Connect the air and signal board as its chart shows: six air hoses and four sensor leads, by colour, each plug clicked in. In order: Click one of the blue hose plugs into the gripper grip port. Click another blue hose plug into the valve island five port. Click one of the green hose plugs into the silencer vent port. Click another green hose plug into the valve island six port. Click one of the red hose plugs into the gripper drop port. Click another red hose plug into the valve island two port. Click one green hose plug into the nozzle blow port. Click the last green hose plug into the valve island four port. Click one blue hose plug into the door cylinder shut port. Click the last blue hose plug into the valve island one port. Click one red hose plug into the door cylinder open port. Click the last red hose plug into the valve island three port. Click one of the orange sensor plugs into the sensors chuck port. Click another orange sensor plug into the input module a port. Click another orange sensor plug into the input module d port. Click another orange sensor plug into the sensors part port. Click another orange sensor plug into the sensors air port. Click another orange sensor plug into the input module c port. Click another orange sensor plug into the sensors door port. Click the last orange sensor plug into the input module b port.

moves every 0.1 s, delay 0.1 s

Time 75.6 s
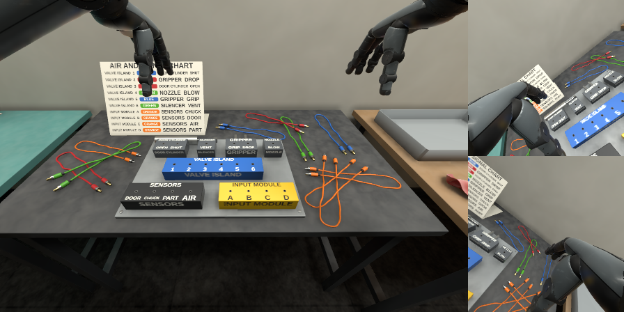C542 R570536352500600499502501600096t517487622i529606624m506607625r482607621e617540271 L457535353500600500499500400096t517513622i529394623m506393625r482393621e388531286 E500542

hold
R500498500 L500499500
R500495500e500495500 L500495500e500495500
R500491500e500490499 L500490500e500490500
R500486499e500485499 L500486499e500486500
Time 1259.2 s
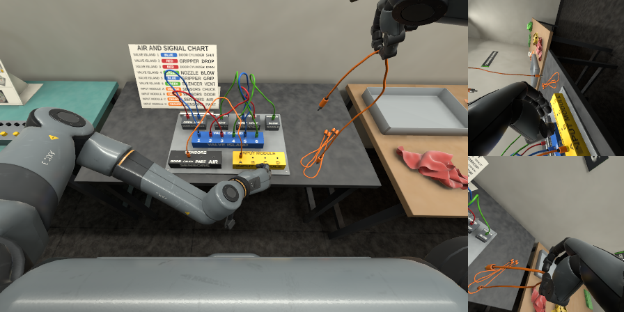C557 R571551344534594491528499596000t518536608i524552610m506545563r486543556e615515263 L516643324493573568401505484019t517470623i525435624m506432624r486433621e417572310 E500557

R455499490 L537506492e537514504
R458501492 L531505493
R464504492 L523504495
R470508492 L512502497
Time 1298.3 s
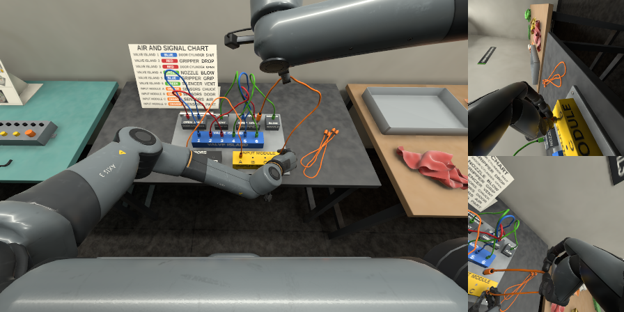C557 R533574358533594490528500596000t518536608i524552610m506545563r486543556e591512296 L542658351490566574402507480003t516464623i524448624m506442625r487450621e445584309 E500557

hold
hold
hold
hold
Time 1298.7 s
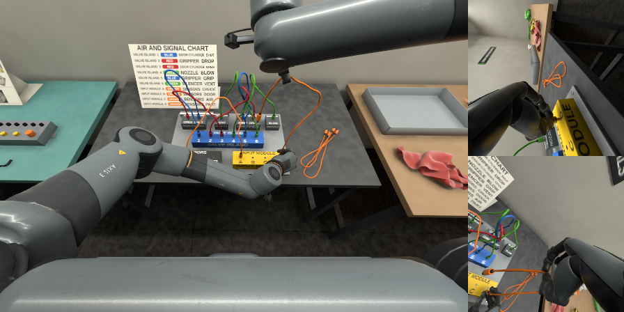C557 R533574358533594490528500596000t518536608i524552610m506545563r486543556e591512296 L542658351490567574402507480003t516464623i524448624m506442625r487450621e445584309 E500557

hold
hold
hold
Li499513494m500519489
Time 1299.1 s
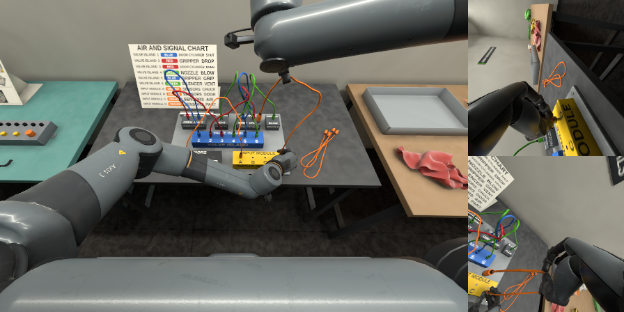C557 R533574358533594490528500596000t518536608i524552610m506545563r486543556e591512296 L542658351490567574402507480003t516464623i524448624m506442625r487450621e445584309 E500557

hold
hold
L499503503501501497500
L498503504501502494500e493503498
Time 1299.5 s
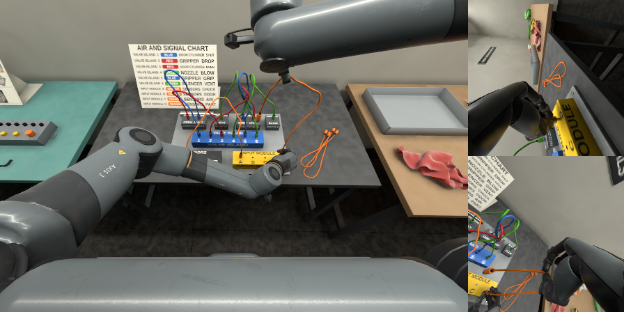C557 R533574358533594490528500596000t518536608i524552610m506545563r486543556e591512296 L542658351490566574402507480003t516464623i524448624m506442625r487450621e445584309 E500557

L497503503501502495500e494501499
L498503503
hold
R501501501
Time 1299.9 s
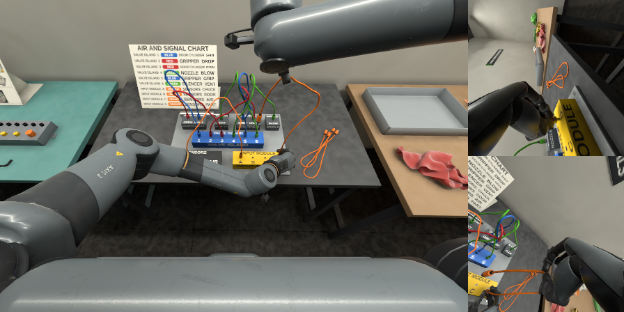C557 R533574358533594490528500596000t518536608i524552610m506545563r486543556e591512297 L542658352496566575402513483003t517464623i524448624m506442625r487450621e443585309 E500557

hold
hold
hold
hold
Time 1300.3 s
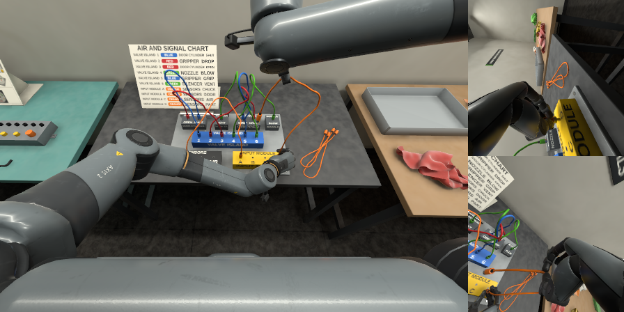C557 R533574358533594490528500596000t518536608i524552610m506545563r486543556e591512297 L542658352496565575402513483003t517464623i524448624m506442625r487450621e443585309 E500557

L500505502
L500506502
L499506501
Lt507468484i499512495m500519488
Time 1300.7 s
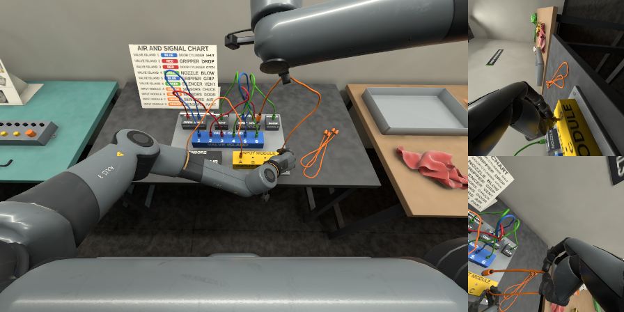C557 R534574358533594490528500596000t518536608i524552610m506545563r486543556e591512297 L542658352496565576402514483002t516464623i524448624m506442625r487450621e444585309 E500557

hold
hold
L499506503
hold
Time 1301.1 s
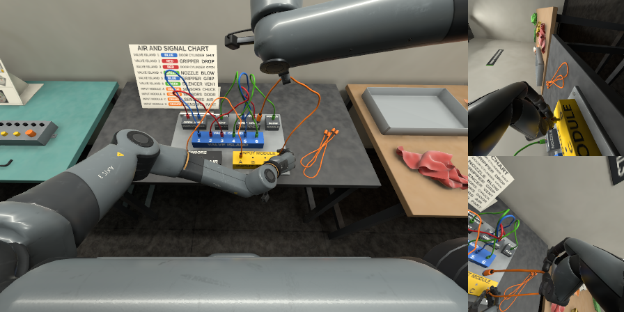C557 R534574358533594490528500596000t518536608i524552610m506545563r486543556e591512297 L542658352496565576402514483002t517464623i524448624m506442624r487450621e444586309 E500557

hold
hold
hold
hold
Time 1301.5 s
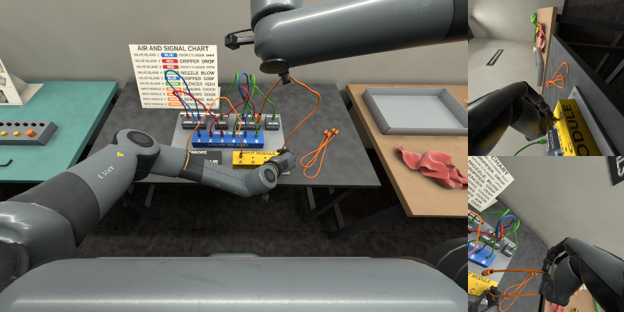C557 R534574358533594490528500596000t518536608i524552610m506545563r486543556e591512297 L543658352496565576402514483002t517464623i524448624m506442624r487450621e444586309 E500557

L499504507498501499500
L499503510498501498500
L500504510
L501505507
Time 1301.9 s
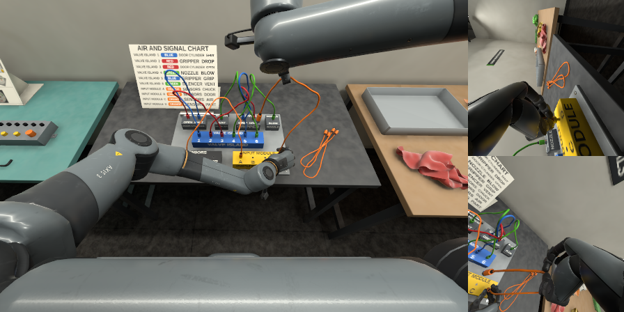C557 R533574358533594490528500596000t518536608i524552610m506545563r486543556e591512297 L542658353498566575403515483002t518464623i524448624m506442624r487450621e443585309 E500557

L501503505
L501504506
L501504507
L501504508
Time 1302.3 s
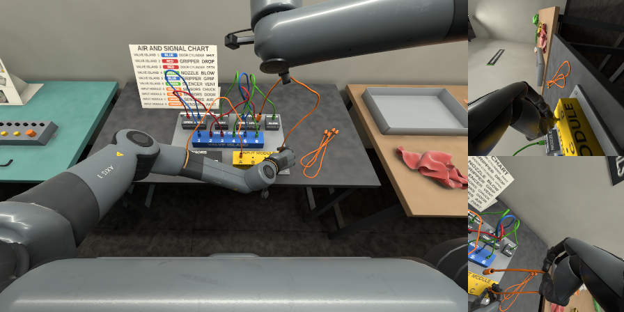C557 R534574358533594491528500596000t518536608i524552610m506545563r486543556e591512297 L543658354498566575403515484002t518464623i524448624m506442624r487450621e444586309 E500557

L501505509
L501505508
L500506507t505469485i499511495m500520488
L499507505
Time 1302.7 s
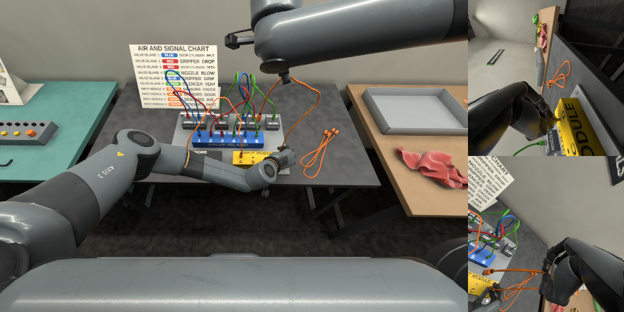C557 R534574358533594491528500596000t518536608i524552610m506545563r486543556e592512297 L544658355498567575403515484002t518463622i524448624m506442625r487450621e444585309 E500557

L499508504t504468483i499517491m500513494
L499509504
L499509505
L499505505t505470484m500516492
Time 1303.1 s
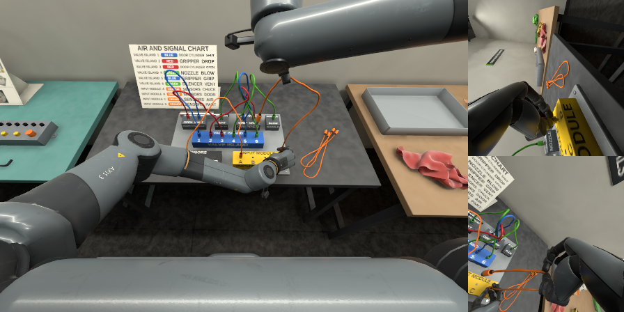C557 R533574358533594490528500596000t518536608i524552610m506545563r486543556e591512297 L543659355498567575403515484002t516462622i524448624m506439626r487450621e444586308 E500557

Lt506468484i498519490m500518492r500502500
hold
hold
hold
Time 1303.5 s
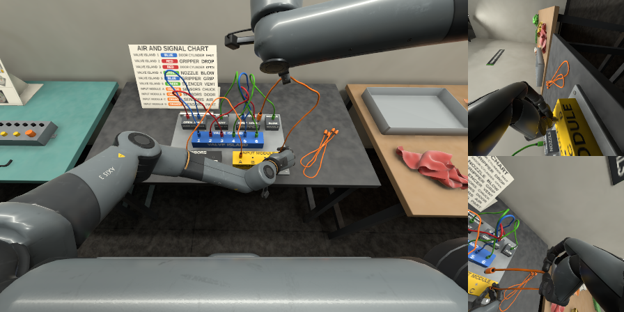C557 R533574358533594490528500596000t518536608i524552610m506545563r486543556e591512297 L543659355498567575403515484001t516461622i524447624m506439627r487450621e444586308 E500557

hold
hold
hold
hold
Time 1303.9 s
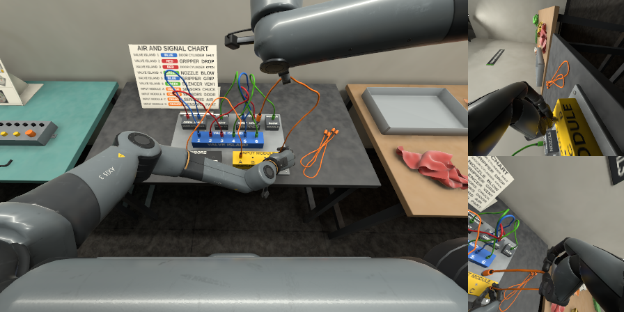C557 R533574358533594490528500596000t518536608i524552610m506545563r486543556e591512297 L543659355498567575403515484001t515461622i524447624m506439627r487450621e444586308 E500557

hold
hold
hold
hold
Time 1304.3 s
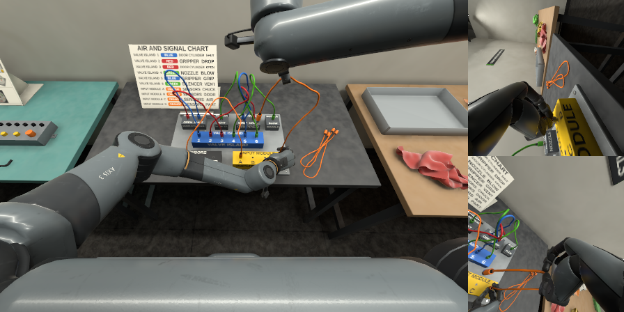C557 R533574358533594490528500596000t518536608i524552610m506545563r486543556e591512297 L543659355498567575403515484001t515461622i524447624m506439627r487450621e444586308 E500557

hold
hold
hold
hold
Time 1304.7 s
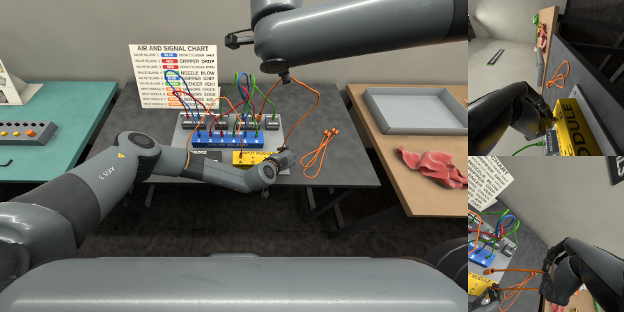C557 R533574358533594490528500596000t518536608i524552610m506545563r486543556e591512297 L543659355498567575403515484001t515461622i524447624m506439627r487450621e444586308 E500557

hold
hold
hold
hold
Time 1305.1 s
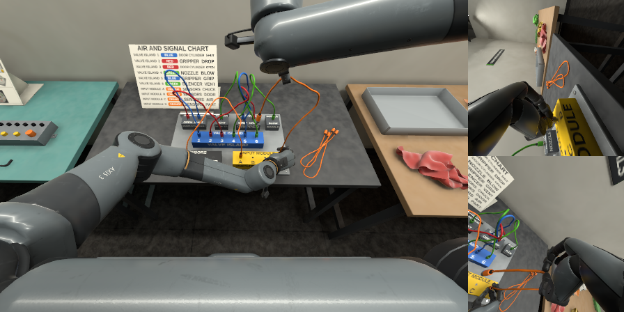C557 R533574358533594490528500596000t518536608i524552610m506545563r486543556e591512297 L543659355498567575403515484001t515461622i524447624m506439627r487450621e444586308 E500557

hold
hold
hold
hold
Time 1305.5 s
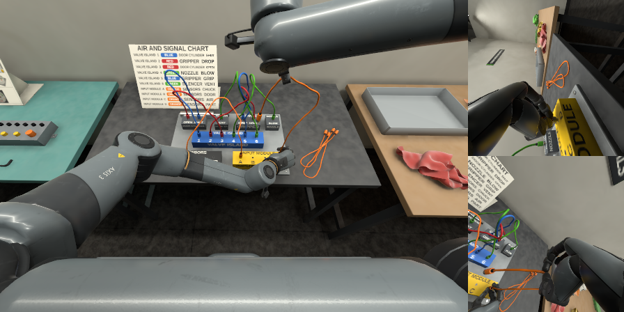C557 R533574358533594490528500596000t518536608i524552610m506545563r486543556e591512297 L543659355498567575403515484001t515461622i524447624m506439627r487450621e444586308 E500557

Lt503483495i500504498m500513494r499493500
Lt504480493i500504497m500514493
Lr499493500
Lt504481493r499493499
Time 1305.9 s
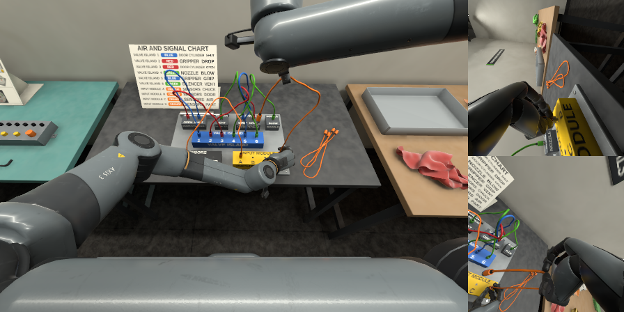C557 R533574358533594490528500596000t518536608i524552610m506545563r486543556e591512297 L543659355498566575403515484003t515461622i524446623m506438627r487444621e444586308 E500557

Lr499492499
Lt503482494r499491500
Lr499489501
hold
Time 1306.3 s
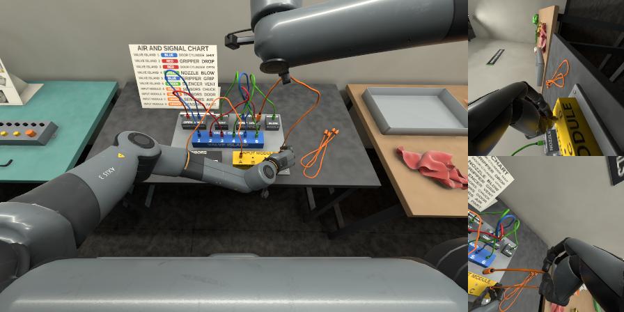C557 R533574358533594490528500596000t518536608i524552610m506545563r486543556e591512297 L543659355498566575403515484003t515461623i524446623m506438627r486435620e444586308 E500557

hold
hold
hold
hold
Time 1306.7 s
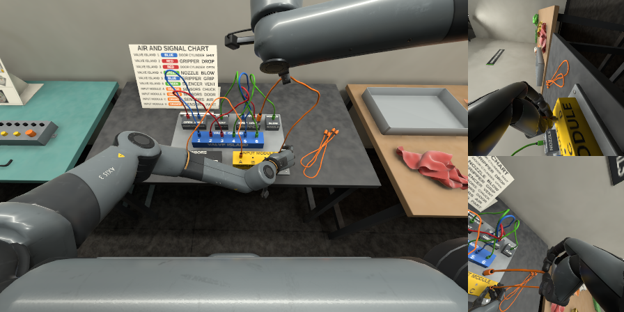C557 R534574358533594490528500596000t518536608i524552610m506545563r486543556e591512297 L543659355498566575403515484003t515461623i524446623m506438627r485429621e444586308 E500557

L499505504499501498500
L499505504498501497500
L500506505494500500500
L501507506493499503500
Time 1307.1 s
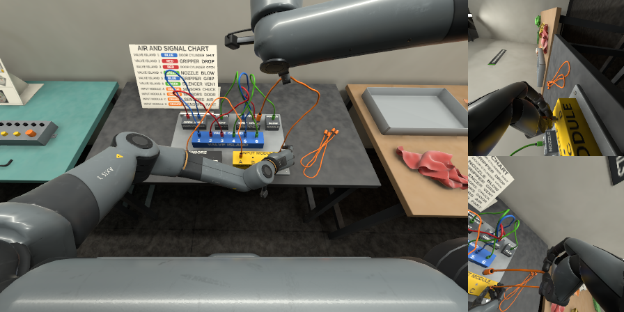C557 R534574358533594491528500596000t518536608i524552610m506545563r486543556e591512297 L543660355500568573403517484003t514461623i524446623m506437627r485429621e443587308 E500557

L501508505498498505500
L502509503505498505500
L500510501509500501500e506508495
L497510501508502496500
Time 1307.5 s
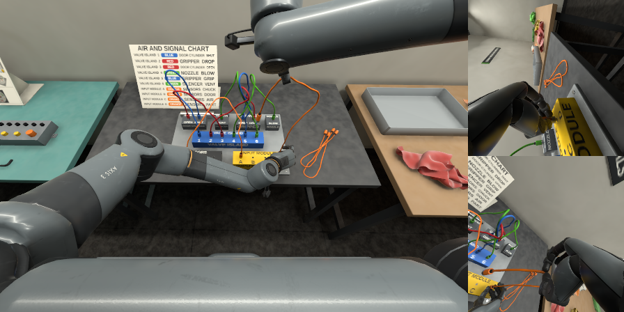C557 R534574358533594491528500596000t518536608i524552610m506545563r486543556e591512297 L544660355495566575402512482003t513461623i524446623m506437627r485429621e446586309 E500557

L495509502503504492500r499490500
L494509504497504490500
L495508506492503494500t506483495
L497508507489501499500
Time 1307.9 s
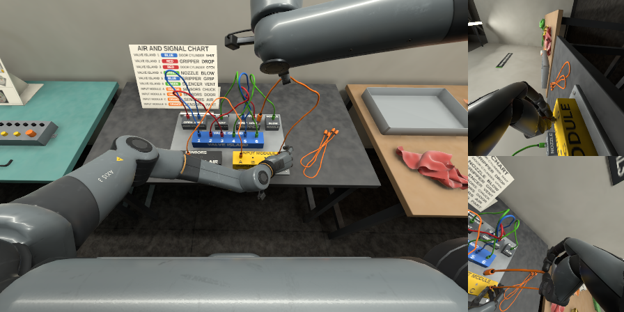C557 R534574358533594491528500596000t518536608i524552610m506545563r486543556e591512297 L543661355506564576404524488002t512460622i524446623m506437627r484420621e442588307 E500557

L501507508491499504500i500505497
L502508507494496509500e515488507
L503510506500496510500e519492505
L502512504504497508500e516500500
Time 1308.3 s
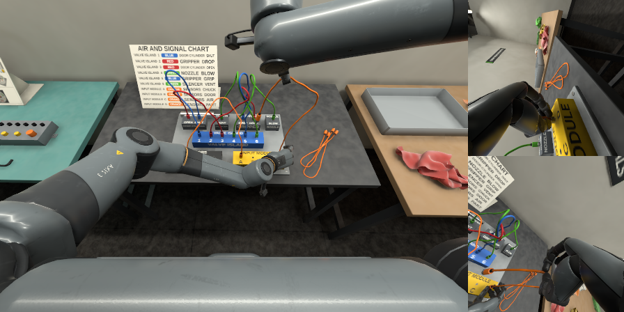C557 R534574358533594491528499596000t518536608i524552610m506545563r486543556e592512298 L543661356499571570403516483003t513461623i524446622m506437627r484419621e444585310 E500557

L499512504504499501500
L497511505501502495500
L496510505500502495500
L497508506
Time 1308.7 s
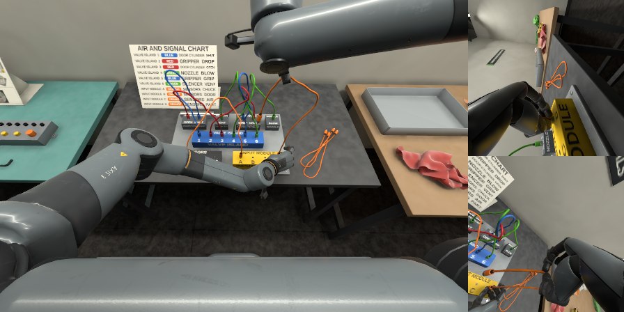C557 R534574358533594491528500596000t518536608i524552610m506545563r486543556e591512297 L543661355500567574403517485002t512461623i524447622m506437627r484419621e446585309 E500557

L499504506
L500500506i500504498
L500500506
hold
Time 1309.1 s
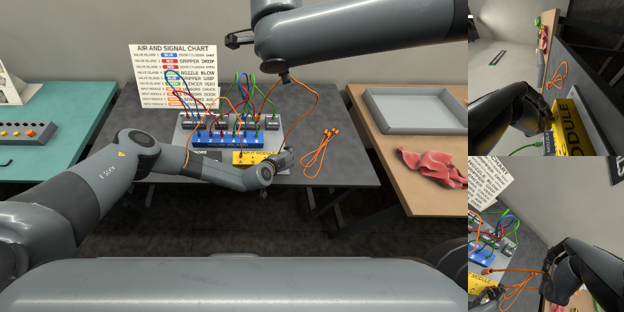C557 R533574358533594490528500596000t518536608i524552610m506545563r486543556e591512297 L543661354501567574403518485003t513462623i524447622m506437627r484419621e444585309 E500557

L500501506i500504498m500514494
Lt505483495
hold
hold
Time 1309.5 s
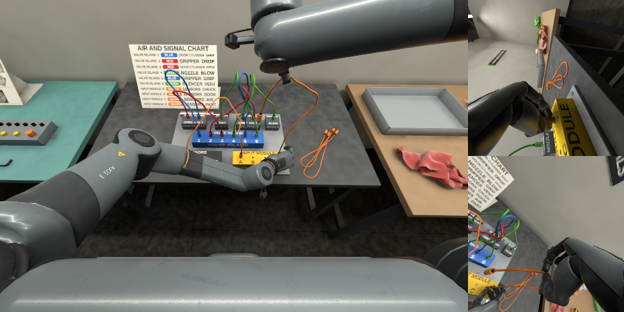C557 R534574358533594491528500596000t518536608i524552610m506545563r486543556e591512297 L543661355501567574403518485003t513462624i524447621m506437627r484419621e444585309 E500557

hold
hold
hold
hold
